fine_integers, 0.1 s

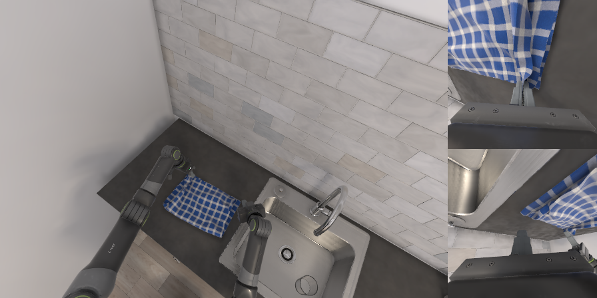R 720 67 255, 49 54 -68, -74 67 0, 0. L 711 373 203, 20 -34 -92, 0 94 -34, 2. Camera 313 -25 1267, 49 28 -83, 56 -83 6
71951,6750,25510,-9558,21529,4116,0,71078,37347,20299,-546,28959,-5114,216

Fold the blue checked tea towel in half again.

71966,6755,25489,-9557,21531,4114,16,71154,37269,19526,-549,28965,-5111,467
